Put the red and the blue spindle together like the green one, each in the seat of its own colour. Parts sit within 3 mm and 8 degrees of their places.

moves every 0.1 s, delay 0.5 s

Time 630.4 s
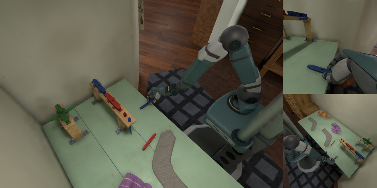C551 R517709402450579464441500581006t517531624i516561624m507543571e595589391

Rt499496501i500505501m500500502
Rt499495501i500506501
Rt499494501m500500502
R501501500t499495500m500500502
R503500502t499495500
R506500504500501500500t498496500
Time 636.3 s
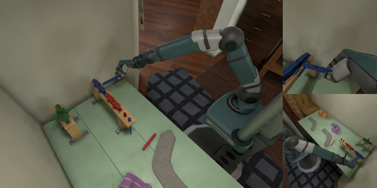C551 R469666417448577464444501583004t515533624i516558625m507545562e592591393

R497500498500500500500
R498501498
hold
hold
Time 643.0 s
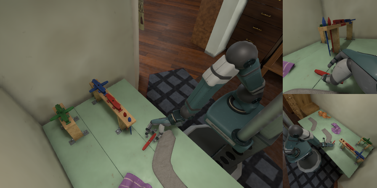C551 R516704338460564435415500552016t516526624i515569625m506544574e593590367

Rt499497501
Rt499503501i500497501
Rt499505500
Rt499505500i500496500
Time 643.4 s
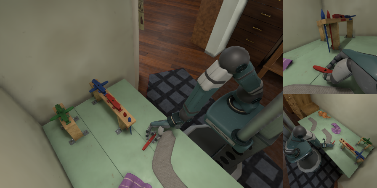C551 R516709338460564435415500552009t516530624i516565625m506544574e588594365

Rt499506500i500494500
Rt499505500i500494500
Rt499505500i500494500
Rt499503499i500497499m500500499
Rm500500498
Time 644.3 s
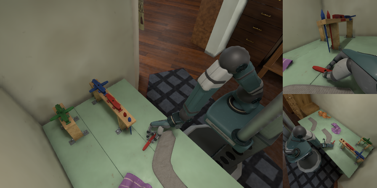C551 R516709338460564435415500552004t516533625i515561626m506544574e588594365

R499502529501506499500
R499502530501506499500
R498502531501506499500
R498502532501507499500
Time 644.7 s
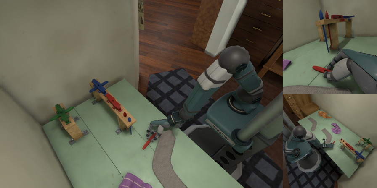C551 R516709340459564435416500554004t516533625i515561626m507544572e588594366

R498502532501507499500
R499502531501506499500
R499502531501506499500
R499502532501507499500
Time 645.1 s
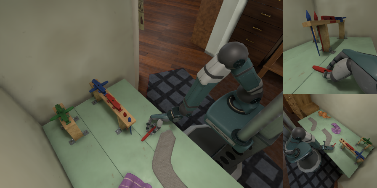C551 R515709351455566440420500560004t516533625i516560626m507544572e588593370

R498502532501507499500
R499502532501506499500
R499502532501506499500
R499502532501506499500
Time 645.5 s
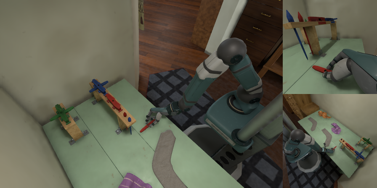C551 R515709363450567444425500567004t516533625i516560626m507544572e588592376

R498502532501506499500
R498502532501506499500
R498503532501507499500
R499503532501507499500
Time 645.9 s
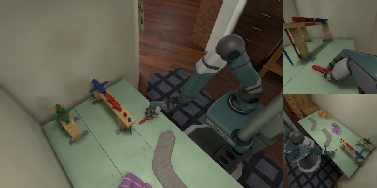C551 R514709375446568450432500573004t517533625i516560626m507544572e589592381

R499503532501506499500
R499502532501506499500
R499503531501506499500
R499503528501505499500
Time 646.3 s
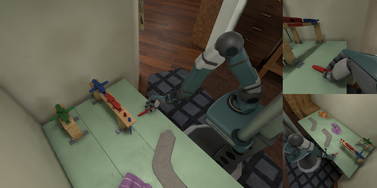C551 R513709388443569455438500579004t517533625i516560626m507544572e589592386

R499503524500504499500
R500503516500503499500
hold
hold
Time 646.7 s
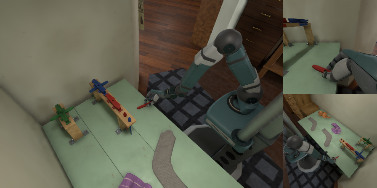C551 R513709400440570461445500583004t517532625i516560625m507544572e590592391

R500503502
hold
hold
R500502501t499502499
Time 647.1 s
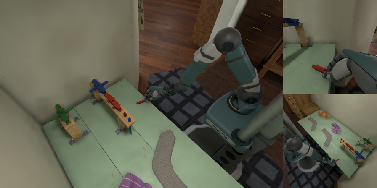C551 R512709407439571464449500586004t517532625i516560625m507544572e590592394

Rt500501500i500501500
Rt500498500i500502500
Rt500496500i500505500
Rt499491500i499509500m500500501
R501501501t498492499i499510500
R505501502499502503500t497493499i499510500m500500502
R510501503497504505500i499507500
R514501504496505507500t499500500i500501501
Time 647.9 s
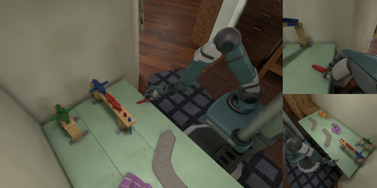C551 R512709407439571464449500586006t517531625i516560625m507544572e590592394

R515502504496505507500t499502500i500497500
R514506504497504505500t500503500i500496500
R511508503498503504500
R506506502
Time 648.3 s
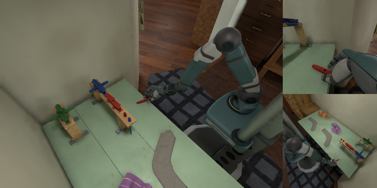C551 R513709408438570464450500587018t516523624i515569625m507544573e590592394

hold
hold
hold
hold
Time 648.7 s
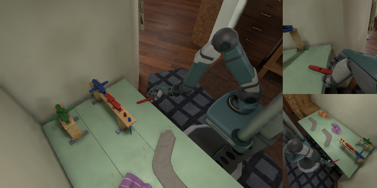C551 R518709409430562466456500590018t515524624i515570625m507544574e589594396

Rt500504500i500495500
hold
Ri500495500
Rt500503500i500495500
Rt500503500i501495500
Rt500503500i501495500
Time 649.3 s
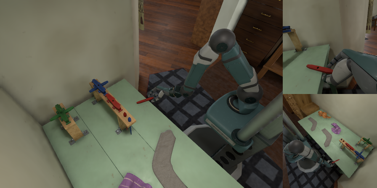C551 R520710410428561466457500590016t515525624i515569625m507544574e588595397

Rt500504500i501495500
Rt499500500i500499500
Rt500505499i500495498m500500499
Rt501510497i501490496m500500497
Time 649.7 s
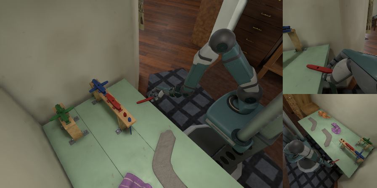C551 R520710410428561466457500590009t515529624i515563625m507544574e588595397

Rt501513496i502488495
Ri502489496m500500497
R500497500t501513496i502488496m500500497
R500490500m500500497
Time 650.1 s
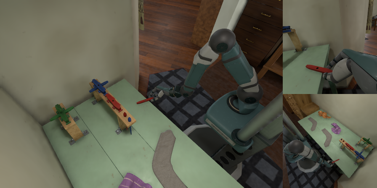C551 R520710410428561466457500590006t515531625i516560626m507544574e588595397

R497481497m500500497
R491473493500498500500
R484465488500496501500m500500497
R479458484500495501500
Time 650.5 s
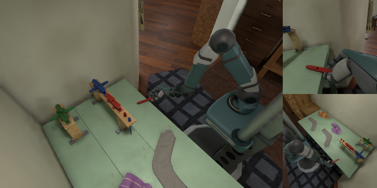C551 R520710410428561466457500590004t515532624i516558625m507544571e588595397

R476454482500495501500
R475453481500495501500m500500497
R475453480499495501500
R474453479499495501500
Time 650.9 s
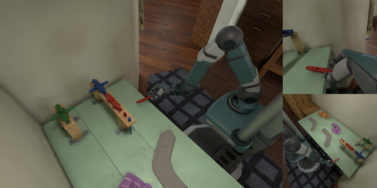C551 R518703408428561465456500590004t515533624i516558625m507544567e594590394

R474458479500495502500
R474468480500495501500
R477480481500496501500
R482494484500496501500
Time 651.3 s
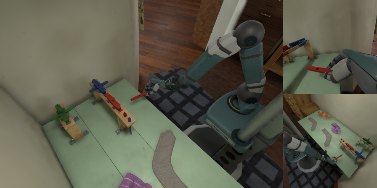C551 R509685402430560460450499587004t515533624i516558625m507544565e606582388

R488502489
R494503495
hold
hold
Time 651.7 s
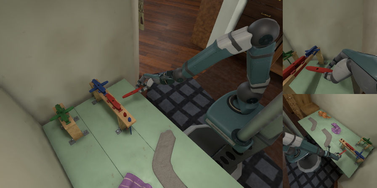C551 R498667393432559455444499583004t515533624i516558625m507544563e613578384

hold
hold
R497503500498501499500
R495504499
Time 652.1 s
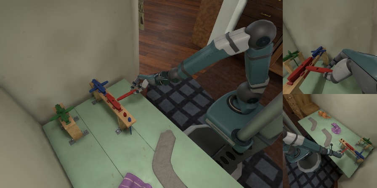C551 R493666389434558453441498581004t515533624i516558625m507544563e610579383

R493503498
R494501497499500500500
R495500497
R496501497500499500500
R497501498
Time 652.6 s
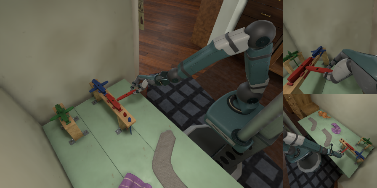C551 R492666389434558452442500581004t515533624i516558625m507544563e610580383

Rt502512497m500501500
hold
hold
hold
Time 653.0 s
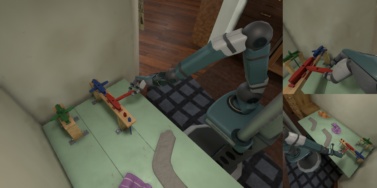C551 R490666387434557452442501581004t515533624i516558625m507544563e608580383

R497501498
R493501496500499501500
R489501493
R487501492500498500500
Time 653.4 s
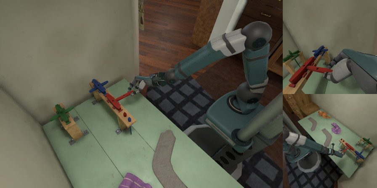C551 R489666387434558451441501581004t515533624i516558625m507545563e608581383

R485501490500498500500
R484501490500498500500
R483501490500498500500
R484500490500498500500
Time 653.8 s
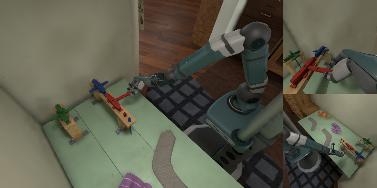C551 R487666386434557451441500580004t515533624i516558625m507545563e607581383

R486501490500498500500
R489501492
R494501495
hold
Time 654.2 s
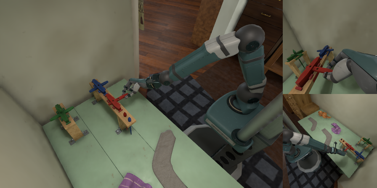C551 R481666382436557449438501579004t515533624i516558625m507545563e602583382

hold
hold
R500501500500500500500
hold
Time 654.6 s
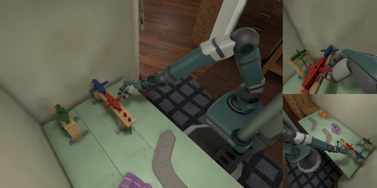C551 R475666378437557448436501577004t515533624i516558625m507545563e598585381

hold
R500500500t501506498i501494498
Rt499500500i500499500
Rt500498500i500502500
Rt500496500i499504500
Rt500493500i499509500m500500502
Rm500498506
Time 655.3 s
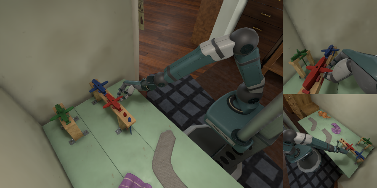C551 R475666378437557447436501577004t515533624i516558625m507545563e598586381

Rt500497500i500505500m500499504
Rm499499507
R500499501t500496500i500505500
R500490501t500495500m500500505
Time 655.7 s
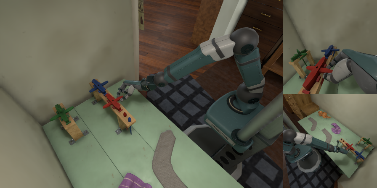C551 R475666378437557447436501577008t515530624i516561625m507545563e598586381

R501480500501499500500m500500502
R502474496507496501500m500500502
R503475492514492501500
R504480487521488501500
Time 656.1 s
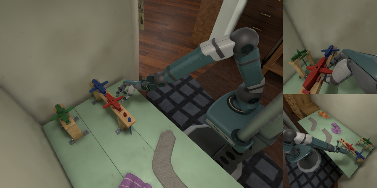C551 R475666378437557447436501577016t515525624i515568625m507544568e598586381

R505484484525485502500
R506488482528483502500
R506492482528483502500
R506495481528483502500
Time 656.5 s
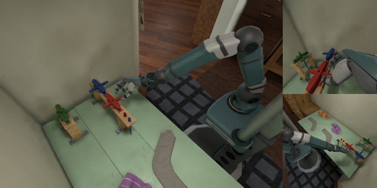C551 R476659378438559448435498576023t515520624i515573626m506543573e602583381

R506497481528483502500
R507498481529483502500
R507499481529483502500
R507500481528483503500
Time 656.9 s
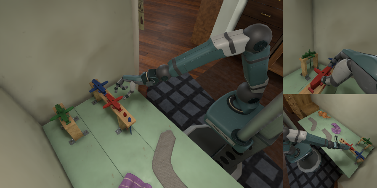C551 R478652372446574459422474556023t515520624i515573626m506543574e607581379

R507502481528483503500
R508503481528483503500
R508503481528483503500
R508504481528483503500
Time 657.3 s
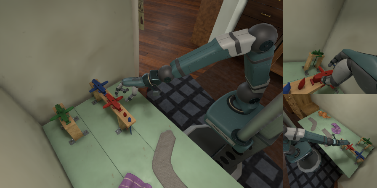C551 R480651366452585479413455521023t515520624i515573626m506543574e609580378

R508505481528482503500
R508505482528482503500
R508506482528482503500
R508507483528482504500
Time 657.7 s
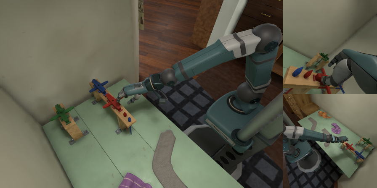C551 R483651359450587503415452480023t515520624i515573626m506543574e611579376

R508509483527482504500
R508510484525484504500
R507511486521486503500
R505512491514490502500
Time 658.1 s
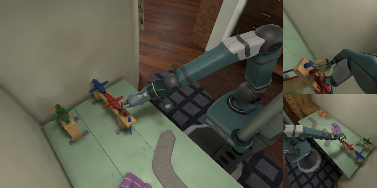C551 R486652353443579523426464443023t515520624i515573626m506543574e613579374

R503512495508494501500
R501508498
hold
R500501500500500500500
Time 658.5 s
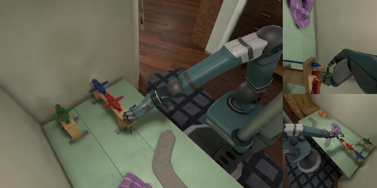C551 R489654347432564536445488417023t515520624i515573626m506543574e613579372

hold
hold
R500509500t500505500i500494500
R500516500500500499500
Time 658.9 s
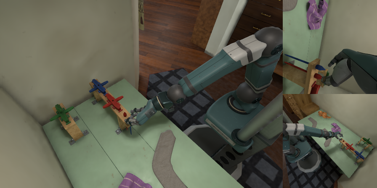C551 R490658344427557538454500411023t515520624i515573626m506543574e612579371

R500519500t500505500i500494500
R500516500t500504500i500494500
R501511500t500504500i500494500
Rt500504500i500494500
Rt500504500i501494500
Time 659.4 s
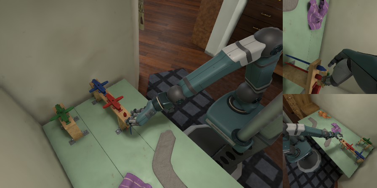C551 R490660344427557538454500411020t515522624i515571626m506543574e611579371

Rt500504500i501494500
Rt500504500i501494500
Rt500505500i500498500
Rt500503499i500495498
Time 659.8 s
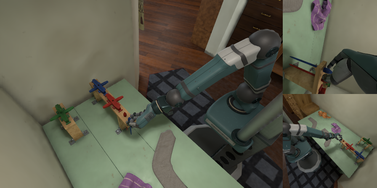C551 R490665344427558538454500411011t515527624i515563626m506543574e608581370

R500496500t500507498i501491497m500500498
R500487500t501510496i502487495m500500497
R500473500i502489496m500500497
R500460501t501511497i502488496m500500497
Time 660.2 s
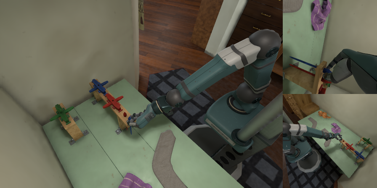C551 R490665344427558538454500411005t515531625i516559627m506543574e608581370

R500450501m500500497
R501446501m500500497
R501444501
R500444501m500500497
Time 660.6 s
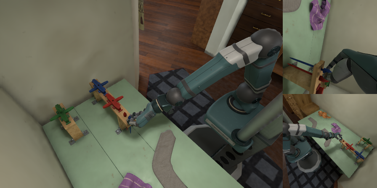C551 R490662344427558538454500411004t515531624i516557626m506544572e609580370

R499447502
R496451505500501500500
R490458513500503501500m500500497
R482470524500505501500
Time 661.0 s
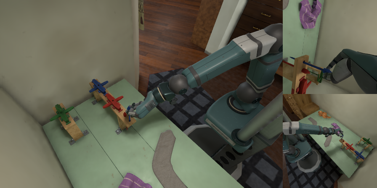C551 R490641344427558538454500411004t515531624i516557626m506544568e618577372

R473482534500507500500
R467492540500508500500m500501498
R465499543500508500500
R464502544500508501500
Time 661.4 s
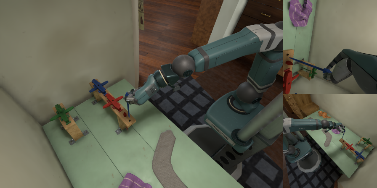C551 R489619346428558539453500412004t515531624i516557626m506544566e623575374

R463503543500508501500
R462504543500508501500
R462505543500507500500
R462505542501507500500
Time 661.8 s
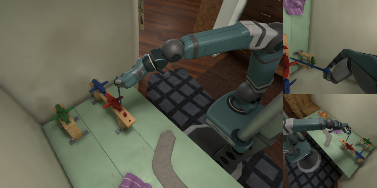C551 R478612359432558545445500417005t515531624i516557626m506545563e617577375

R463505540501506501500
R466506537500506501500
R472508531500505501500
R481510521
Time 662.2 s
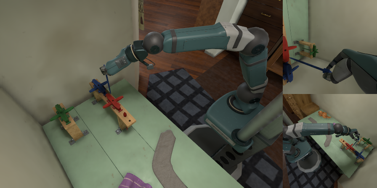C551 R463613377438558553435500424005t515531624i516557626m506545563e603583377

R490509511
hold
hold
hold
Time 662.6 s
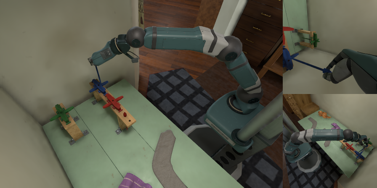C551 R449615393443558558429500429005t515531624i516557626m506545563e587593381

hold
R500501500500500500500
hold
hold
